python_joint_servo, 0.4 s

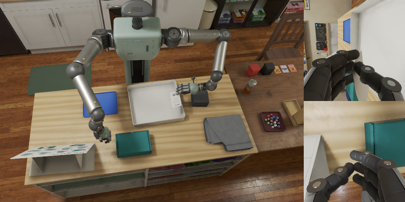R joints 106 25 -120 64 -72 28 37, 661 -233 175, -1 9 -100, -4 99 9, 0, tips 0 -9 145, 23 2 146, 0 6 147, -23 3 146. L joints 72 95 -96 116 -43 56 26, 331 281 180, -7 -92 -38, 2 38 -93, 0, tips 0 8 144, 23 -1 145, 0 -6 148, -23 -3 145. Torso joints 760. Base. Camera 1194 -35 1584, -49 7 -87, 7 100 4
right.servo_j([1.857, 0.432, -2.096, 1.116, -1.261, 0.485, 0.652])
right.gripper.move(0.000)
right.move_thumb(0.000, -0.009, 0.145)
right.move_index(0.023, 0.002, 0.146)
right.move_middle(0.000, 0.006, 0.147)
right.move_ring(-0.023, 0.003, 0.146)
left.servo_j([1.249, 1.665, -1.679, 2.017, -0.754, 0.982, 0.452])
left.gripper.move(0.000)
left.move_thumb(0.000, 0.008, 0.144)
left.move_index(0.023, -0.001, 0.145)
left.move_middle(0.000, -0.006, 0.148)
left.move_ring(-0.023, -0.003, 0.145)
torso.move(0.760)
base.move(0.000, 0.000, 0.000)

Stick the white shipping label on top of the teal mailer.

right.servo_j([1.818, 0.204, -2.191, 0.767, -1.246, 0.696, 0.548])
right.move_thumb(0.000, -0.006, 0.143)
right.move_index(0.023, 0.002, 0.145)
right.move_middle(0.000, 0.002, 0.146)
left.servo_j([1.254, 1.491, -1.664, 2.025, -0.573, 0.843, 0.690])
left.move_thumb(0.000, 0.000, 0.141)
left.move_index(0.023, -0.002, 0.145)
left.move_middle(0.000, 0.005, 0.143)
left.move_ring(-0.023, -0.001, 0.144)
